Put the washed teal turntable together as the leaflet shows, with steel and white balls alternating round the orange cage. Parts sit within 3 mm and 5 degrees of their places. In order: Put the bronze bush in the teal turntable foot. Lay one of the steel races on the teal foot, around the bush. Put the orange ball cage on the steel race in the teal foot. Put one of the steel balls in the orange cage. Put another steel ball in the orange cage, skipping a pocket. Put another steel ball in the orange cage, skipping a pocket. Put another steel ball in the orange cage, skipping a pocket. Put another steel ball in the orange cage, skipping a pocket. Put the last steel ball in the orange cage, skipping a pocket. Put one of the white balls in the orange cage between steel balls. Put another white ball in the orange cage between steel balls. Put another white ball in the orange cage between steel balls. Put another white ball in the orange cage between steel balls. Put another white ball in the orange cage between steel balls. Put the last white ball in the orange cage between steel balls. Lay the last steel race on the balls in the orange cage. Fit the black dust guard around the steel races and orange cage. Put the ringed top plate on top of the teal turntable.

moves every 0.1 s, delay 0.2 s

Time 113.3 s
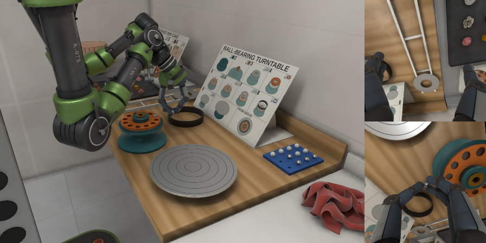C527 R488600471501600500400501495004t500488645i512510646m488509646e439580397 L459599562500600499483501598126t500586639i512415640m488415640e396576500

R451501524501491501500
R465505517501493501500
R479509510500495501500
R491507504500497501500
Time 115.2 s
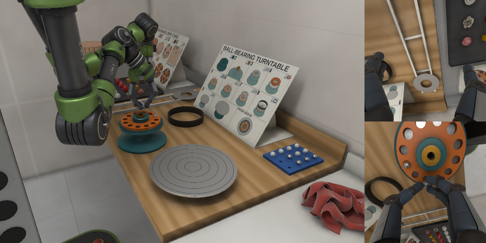C527 R463602483500600500402500479004t500488645i512510646m488509646e438580400 L459599562500600499483501599126t500586639i512415640m488415640e396576500

R500510499
hold
R499503499
hold
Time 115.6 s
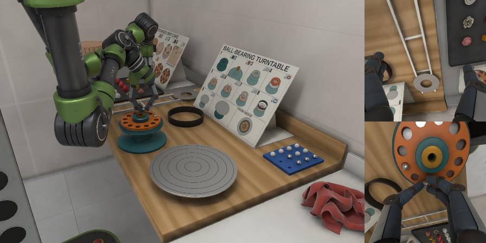C527 R463605483500600500402500478004t500488645i512510646m488509646e438580399 L459599562500600499483501599126t500586639i512415640m488415640e396576500

hold
Rt500503499i500496499m500498499
Rt500499500i500499500m500499500
Rt500498500i500502500m500502500
Rt500497500i500503500m500503500
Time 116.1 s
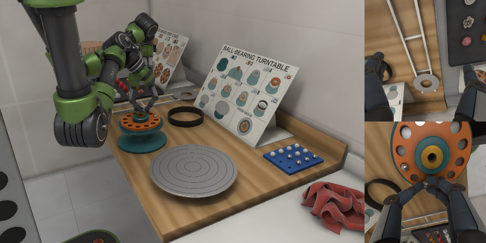C527 R463606483500600500402500479005t500488645i512510646m488509646e438580399 L459599562500600499483501599126t500586639i512415640m488415640e396576500

Rt500497500i500504500m500505500
Ri500504500m500506500
Ri500503500
Rt500499500i500502500
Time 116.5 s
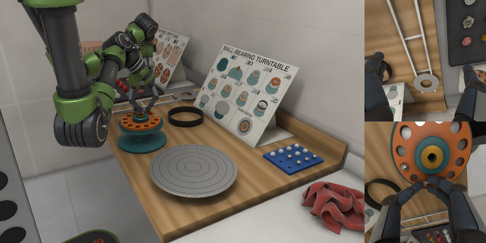C527 R463606483500600500402500479011t500485645i512513646m488512646e438580399 L459599562500600499483501599126t500586639i512415640m488415640e396576500

R500495499
R500488499i500501500
R504483497500501500500
R513484494500502500500
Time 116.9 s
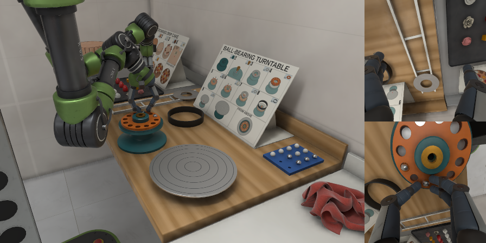C527 R463606483500600500402500479016t500483645i512516647m488516646e438580399 L459599562500600499483501599126t500586639i512415640m488415640e396576500

R527489489500504500500t500499500
R542494483500505500500
R552498479500506500500
R558501477500506499500
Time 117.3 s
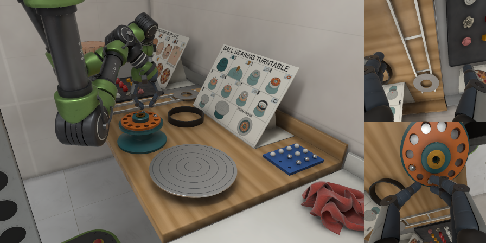C527 R468600481500600500402500481017t500483645i512517647m488516646e439580400 L459599562500600499483501599126t500586639i512415640m488415640e396576500

R560503476500506499500
R561504476500505499500
R562505476500505499500
R562505476500505499500
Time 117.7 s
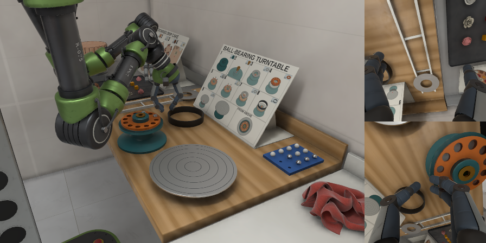C527 R487600474499600500401499488017t500482645i512517647m488516646e440580399 L459599562500600499483501599126t500586639i512415640m488415640e396576500

R562506475500505499500
R561507475500505499500
R561507476500505499500
R561508476500505499500
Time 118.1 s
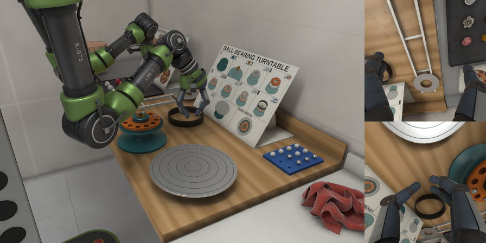C527 R509602466499600500400499494017t500482645i512517647m488516646e443579401 L459599562500600499483501598126t500586639i512415640m488415640e396576500

R561508476500505499500
R561508476500505499500
R561508476500505499500
R561509477500505499500
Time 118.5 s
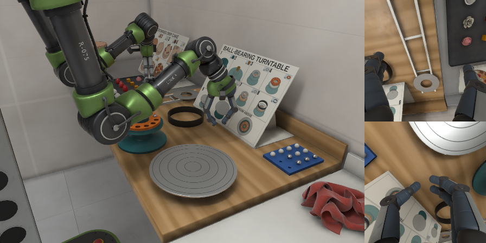C527 R531605457499600500400499500017t500482645i512517647m488516646e451578405 L459599562500600499483501599126t500586639i512415640m488415640e396576500

R561510477500505499500
R561510477500505498500
R561511476500506498500
R560512477500506499500
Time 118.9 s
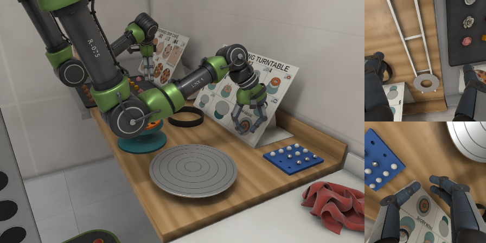C527 R553609449499600500400499506017t500482645i512517647m488516646e463575409 L459599562500600499483501599126t500586639i512415640m488415640e396576500

R556514479500506499500
R549515482500505499500
R535516486500504499500
R520515492500503499500
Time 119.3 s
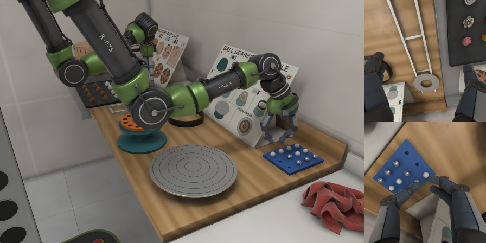C527 R574613441499600500401499513017t500482645i512517647m488516646e478569411 L459599562500600499483501599126t500586639i512415640m488415640e396576500

R507512497
R501507500
hold
hold
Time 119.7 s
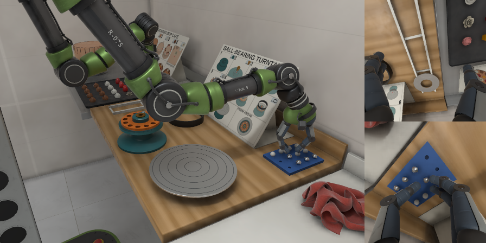C527 R584619437499600500402499517017t500482645i512517647m488516646e485566411 L459599562500600499483501599126t500586639i512415640m488415640e396576500

hold
hold
hold
hold
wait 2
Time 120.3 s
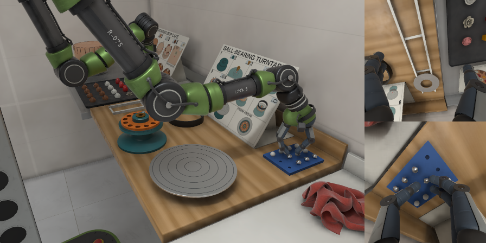C527 R584620437500600500402500518017t500482645i512517647m488516646e485566411 L459599562500600499483501599126t500586639i512415640m488415640e396576500

R499498500
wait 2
R499504501
R498510501
R498514501
R498514500
R499509500
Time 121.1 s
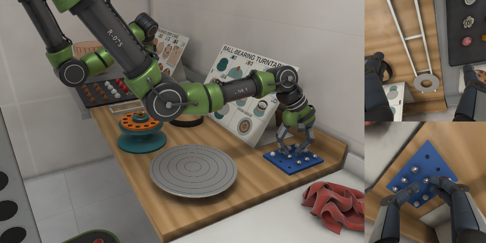C527 R584621438500600500402500517017t500482645i512517647m488516646e485566411 L459599562500600499483501599126t500586639i512415640m488415640e396576500

hold
hold
hold
Rt500504500i500495500m500496500
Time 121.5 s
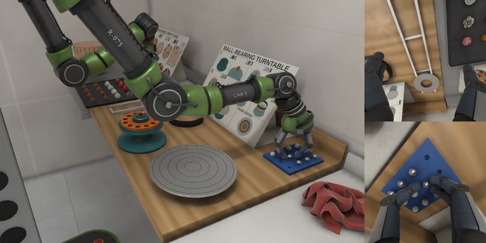C527 R584625438500600500402500518017t500482645i512517646m488516646e485566412 L459599562500600499483501599126t500586639i512415640m488415640e396576500

hold
Rm500496500
Rt500504500i500495500m500496500
Ri500495500m500496500
Rt500499500i500500501m500496500
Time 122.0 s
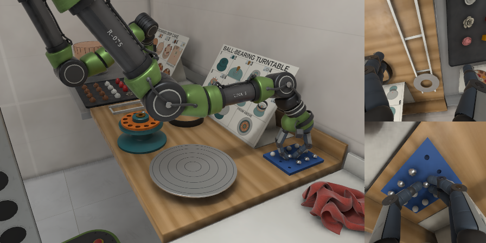C527 R584625438500600500402500518010t500485645i512512646m488513646e485566412 L459599562500600499483501599126t500586639i512415640m488415640e396576500

Rt500498500i500501500m500495500
Rt500502499i500498499m500499499
Rt500507498i500495498m500499499
Rt500510497i500493497m500495497
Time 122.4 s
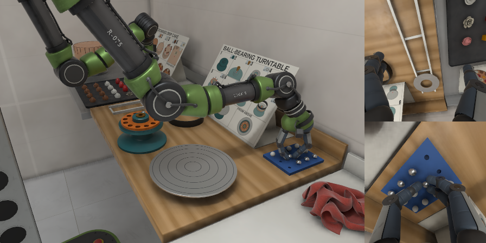C527 R583625438500600500402500518008t500485645i512511647m488509647e485566412 L459599562500600499483501599126t500586639i512415640m488415640e396576500

R499496499t500506498i500494498m500496498
R499488499m500495498
R494481501500499500500m500496499
R484478504500496500500i500494498
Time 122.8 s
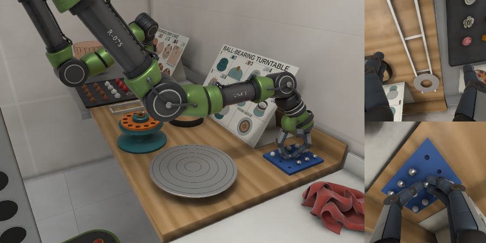C527 R583625438500600500402500518005t500488645i512510646m488509646e485566412 L459599562500600499483501599126t500586639i512415640m488415640e396576500

R469479509500494500500
R454480513500492500500t500505498
R444481517500491500500t500506498i500493497m500496498
R438482518500491500500t500507497i500492497m500495498
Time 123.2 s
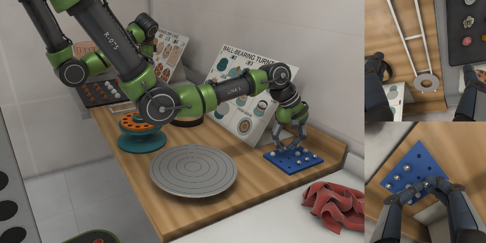C527 R577618440500600500401500513005t500487645i512510647m488509646e481568411 L459599562500600499483501599126t500586639i512415640m488415640e396576500

R436484518500491500500
R435485518500491501500
R435486518500492501500
R435486519500492501500
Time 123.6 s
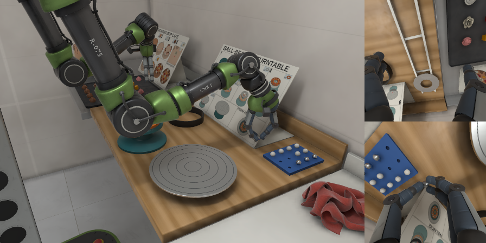C527 R556611446501600500400501502004t500488645i512510646m488508646e465575408 L459599562500600499483501598126t500586639i512415640m488415640e396576500

R434487519500492501500
R434487519500492501500
R434488519500492501500
R435489519500492501500
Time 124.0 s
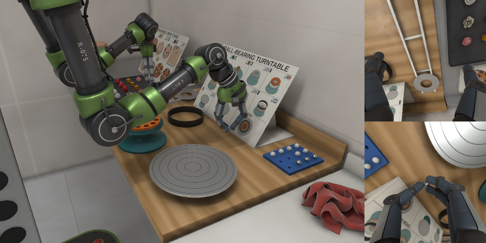C527 R533607453501600500400501492004t500488645i512510646m488508646e451579404 L459599562500600499483501598126t500586639i512415640m488415640e396576500

R435489519500492501500
R435490519500492501500
R434490519500492501500
R434491519500492501500
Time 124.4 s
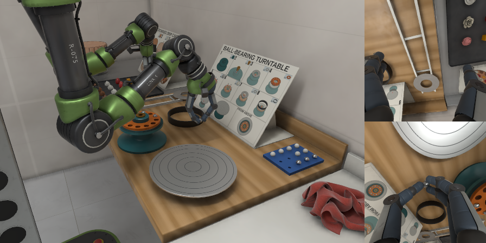C527 R510602460501600500402501482004t500488645i512510646m488508646e440580397 L459599562500600499483501599126t500586639i512415640m488415640e396576500

R434492519500492501500
R434493519500491501500
R434494519501491501500
R434495519501491501500
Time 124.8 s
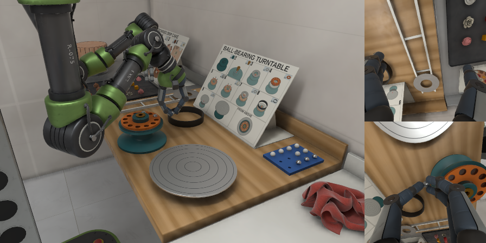C527 R487599466501600500404501472004t500488645i512510646m488508646e436580391 L459599562500600499483501599126t500586639i512415640m488415640e396576500

R435498519500491501500
R436502519500491501500
R446508516500491501500
R461514511500493501500
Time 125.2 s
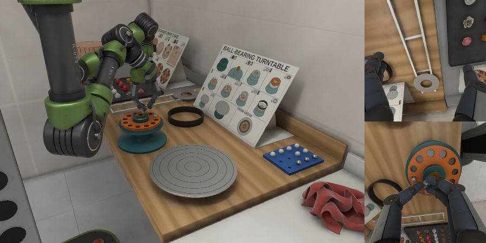C527 R464598473501600500408501462004t500488645i512510646m488508646e437580389 L459599562500600499483501599126t500586639i512415640m488415640e396576500

R478518506500495501500
R490518502
R497514500
R499508500
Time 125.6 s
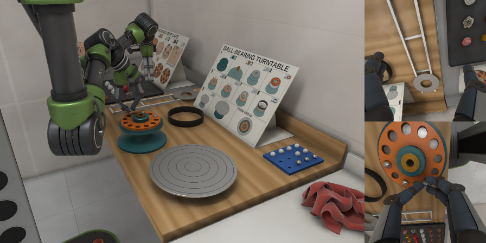C527 R452603477501600500411500454004t500488645i512510646m488508646e438580389 L459599562500600499483501599126t500586639i512415640m488415640e396576500

hold
hold
hold
hold
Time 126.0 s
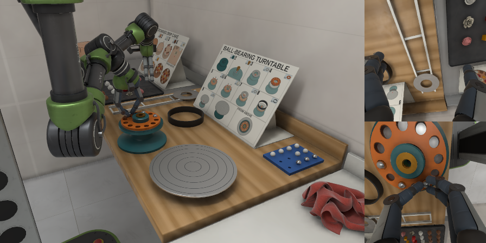C527 R451606477500600500411500454004t500488645i512510646m488508646e438580388 L459599562500600499483501598126t500586639i512415640m488415640e396576500

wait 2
Rt500503499i500496498m500498499
Rt500499500i500499500m500499500
Rt500499500i500502500m500502500
Rt500498500i500503500m500503500
Rt500497500i500504500m500504500
Ri500505500m500506500
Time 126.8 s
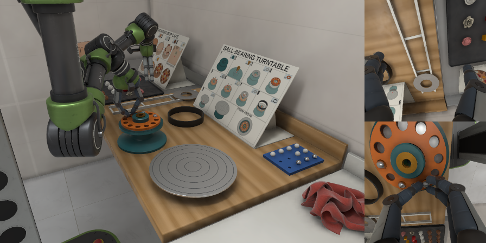C527 R451606477500600500411500454006t500486645i512511647m488509646e438580388 L459599562500600499483501599126t500586639i512415640m488415640e396576500

hold
hold
R499495499m500502501
R499486499
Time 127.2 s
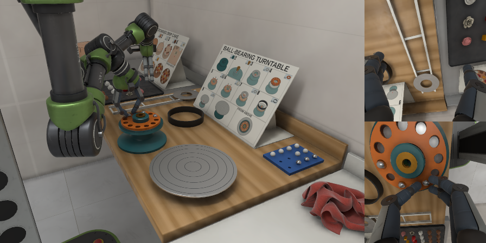C527 R451606477500600500411500454014t500483645i512515647m488514646e438580388 L459599562500600499483501599126t500586639i512415640m488415640e396576500

R506480497500503500500t500499500
R518478493500506500500
R534483487500510500500
R548489482500512500500
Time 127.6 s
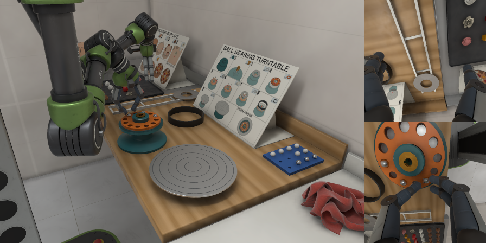C527 R452602477500600500411500455016t500483645i512516647m488516647e438580389 L459599562500600499483501599126t500586639i512415640m488415640e396576500

R558495478500512500500
R562499477500512499500
R563501476500512499500
R563503477500512499500
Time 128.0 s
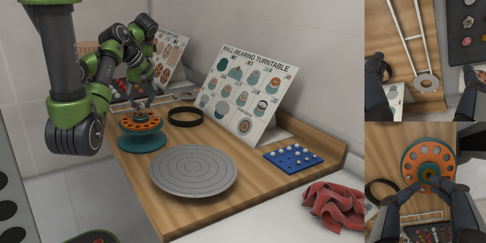C527 R467597472499600500406499467017t500482645i512517647m488516647e437580390 L459599562500600499483501599126t500586639i512415640m488415640e396576500

R563504477500511499500
R563506477500511499500
R564507477499511499500
R564507477499511499500
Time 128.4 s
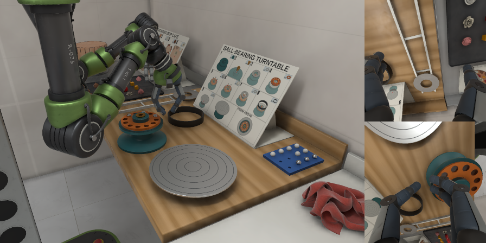C527 R489598464499600501402499480017t500482645i512517647m488516647e436580391 L459599562500600499483501598126t500586639i512415640m488415640e396576500

R564507477500511498500
R563508477500510498500
R563508477500510499500
R563509477500510499500
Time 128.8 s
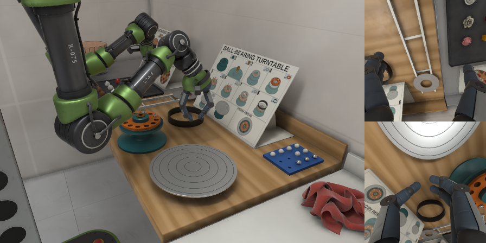C527 R512601456499600500400499494017t500482645i512517647m488516647e440580397 L459599562500600499483501599126t500586639i512415640m488415640e396576500

R563509477500511499500
R562510478499511499500
R563510478499511499500
R563510478500511499500
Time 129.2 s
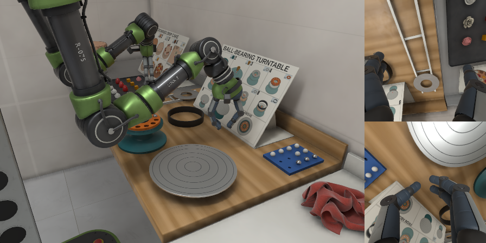C527 R534604448499600501400499506017t500482645i512517647m488516647e450579403 L459599562500600499483501599126t500586639i512415640m488415640e396576500

R563511477500511499500
R562511477500511499500
R562513478499512499500
R562514478500512498500
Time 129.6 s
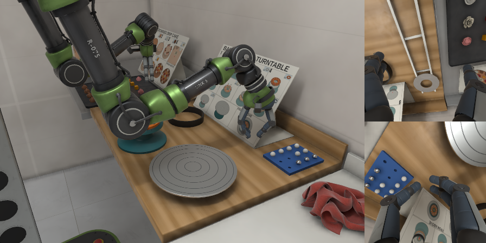C527 R556608441499600500402499519017t500482645i512517647m488516647e464575407 L459599562500600499483501599126t500586639i512415640m488415640e396576500

R558515480500512498500
R550516482500512499500
R536516487500510499500
R520516493500507499500
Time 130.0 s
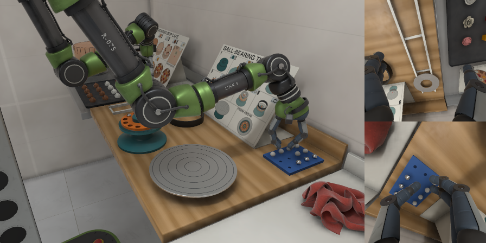C527 R578613433499600500406499533017t500482645i512517647m488516647e481568410 L459599562500600499483501599126t500586639i512415640m488415640e396576500

R508512497
R501506500
hold
hold
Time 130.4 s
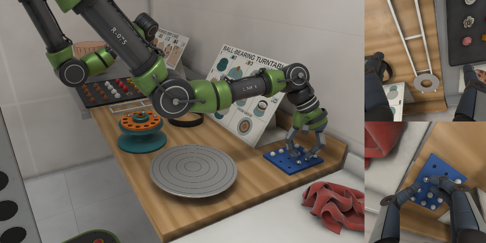C527 R588619429499600500409499542017t500482645i512517647m488516647e489563411 L459599562500600499483501599126t500586639i512415640m488415640e396576500

hold
hold
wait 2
R499506500
R499512501
